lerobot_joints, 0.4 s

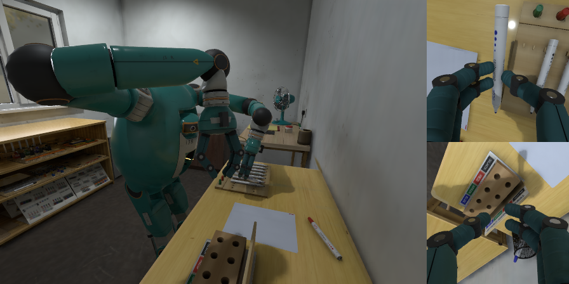R joints 71 97 -43 124 94 -95 7, 389 -377 238, 14 -16 -98, 77 64 0, 17, tips 0 -18 145, 12 17 147, -12 17 147. L joints 89 28 -71 90 95 -78 -6, 396 -74 92, -21 -24 -95, -13 97 -22, 7, tips 0 12 144, 12 -12 146, -12 -12 146. Torso joints 467. Base. Camera 501 -767 428, -30 91 -28, 95 32 1
{"right_j1.pos": 70.6, "right_j2.pos": 97.1, "right_j3.pos": -43.3, "right_j4.pos": 123.9, "right_j5.pos": 93.8, "right_j6.pos": -95.2, "right_j7.pos": 7.2, "right_grip.pos": 14, "right_thumb_x.pos": 0.0, "right_thumb_y.pos": -18.0, "right_thumb_z.pos": 145.1, "right_index_x.pos": 11.5, "right_index_y.pos": 16.6, "right_index_z.pos": 146.5, "right_middle_x.pos": -11.5, "right_middle_y.pos": 16.6, "right_middle_z.pos": 146.5, "left_j1.pos": 88.7, "left_j2.pos": 28.4, "left_j3.pos": -70.7, "left_j4.pos": 90.4, "left_j5.pos": 94.7, "left_j6.pos": -78.3, "left_j7.pos": -6.2, "left_grip.pos": 6, "left_thumb_x.pos": 0.0, "left_thumb_y.pos": 12.4, "left_thumb_z.pos": 144.3, "left_index_x.pos": 11.5, "left_index_y.pos": -11.8, "left_index_z.pos": 146.0, "left_middle_x.pos": -11.5, "left_middle_y.pos": -11.9, "left_middle_z.pos": 146.1, "t1.pos": 466.6, "forward.pos": 0.0, "left.pos": 0.0, "turn_left.pos": 0.0}

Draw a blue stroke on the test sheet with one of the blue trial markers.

{"right_j1.pos": 70.6, "right_j2.pos": 97.1, "right_j3.pos": -43.3, "right_j4.pos": 123.9, "right_j5.pos": 93.8, "right_j6.pos": -95.2, "right_j7.pos": 7.3, "right_grip.pos": 14, "right_thumb_x.pos": 0.0, "right_thumb_y.pos": -17.6, "right_thumb_z.pos": 145.2, "right_index_x.pos": 11.5, "right_index_y.pos": 16.9, "right_index_z.pos": 146.6, "right_middle_x.pos": -11.5, "right_middle_y.pos": 16.9, "right_middle_z.pos": 146.6, "left_j1.pos": 81.7, "left_j2.pos": 26.6, "left_j3.pos": -64.3, "left_j4.pos": 86.4, "left_j5.pos": 101.9, "left_j6.pos": -72.7, "left_j7.pos": -8.8, "left_grip.pos": 0, "left_thumb_x.pos": 0.0, "left_thumb_y.pos": -10.8, "left_thumb_z.pos": 131.0, "left_index_x.pos": 11.5, "left_index_y.pos": 7.0, "left_index_z.pos": 137.1, "left_middle_x.pos": -11.5, "left_middle_y.pos": 7.2, "left_middle_z.pos": 137.7, "t1.pos": 466.6, "forward.pos": 0.0, "left.pos": 0.0, "turn_left.pos": 0.0}
